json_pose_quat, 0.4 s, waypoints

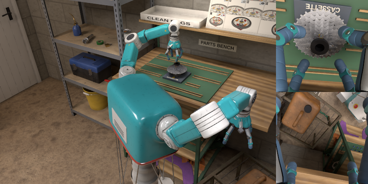R 294 -383 1002, 0 0 -100, 0 100 0, 126, tips 0 -73 123, 72 0 123, 0 72 123, -72 0 123. L 444 365 1037, 0 0 -100, -98 18 0, 62, tips 0 38 123, 38 0 123, 0 -37 123, -37 0 123. Base. Camera -417 -983 1824, 33 77 -55, 90 -44 -7
{"right": {"position": [0.294, -0.383, 1.002], "rotation": [0.001, 0.000, -1.000, 0.000], "gripper": 0.126, "thumb": [0.000, -0.073, 0.123], "index": [0.072, 0.000, 0.123], "middle": [0.000, 0.072, 0.123], "ring": [-0.072, 0.000, 0.123]}, "left": {"position": [0.444, 0.365, 1.037], "rotation": [0.001, 0.639, -0.769, -0.001], "gripper": 0.062, "thumb": [0.000, 0.038, 0.123], "index": [0.038, 0.000, 0.123], "middle": [0.000, -0.037, 0.123], "ring": [-0.037, 0.000, 0.123]}, "base": [0.000, 0.000, 0.000]}

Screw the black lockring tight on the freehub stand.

{"right": {"rotation": [0.000, 0.000, -1.000, 0.000]}, "left": {"position": [0.381, 0.331, 1.068], "rotation": [-0.001, 0.738, -0.674, -0.002], "gripper": 0.060, "thumb": [0.000, 0.037, 0.123], "index": [0.037, 0.000, 0.123]}}
